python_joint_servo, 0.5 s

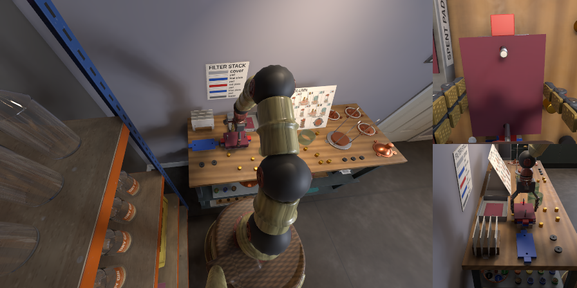R joints 17 25 33 88 0 35 86, 582 -168 69, -1 0 -100, -98 22 1, 112. Torso joints 265. Base. Camera 46 165 925, 52 -19 -83, -34 -94 0
arm.servo_j([0.298, 0.430, 0.573, 1.530, 0.002, 0.614, 1.493])
arm.gripper.move(0.112)
torso.move(0.265)
base.move(0.000, 0.000, 0.000)

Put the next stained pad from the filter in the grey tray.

arm.servo_j([0.295, 0.423, 0.569, 1.532, 0.002, 0.621, 1.496])
arm.gripper.move(0.108)
